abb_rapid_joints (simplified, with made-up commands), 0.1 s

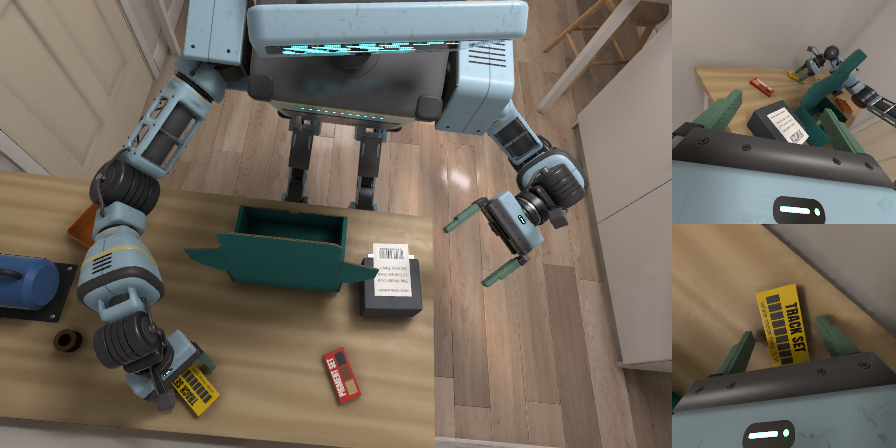R joints 99 31 -51 68 -111 85 -24, 690 -232 23, 24 28 -93, 78 -63 1, 86. L joints 29 46 29 142 -87 61 2, 428 260 200, 64 -74 -23, -68 -68 29, 110. Torso joints 304. Base. Camera 701 -12 888, -40 3 -92, -10 99 8
T_ROB_R: MoveAbsJ [99.3,30.8,-50.8,68.5,-111.3,84.8,-23.8], v10, fine, tool0;
T_ROB_R: g_MoveTo 86.3;
T_ROB_L: MoveAbsJ [28.9,45.9,28.6,141.5,-87.3,60.9,2.0], v10, fine, tool0;
T_ROB_L: g_MoveTo 110.0;
Set_torso [304.4];
Set_base [0.0,0.0,0.0];

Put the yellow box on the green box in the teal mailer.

T_ROB_R: MoveAbsJ [99.0,30.4,-51.0,67.9,-111.5,84.2,-24.0], v60, fine, tool0;
T_ROB_R: g_MoveTo 48.3;
Set_base [-0.2,0.1,0.0];
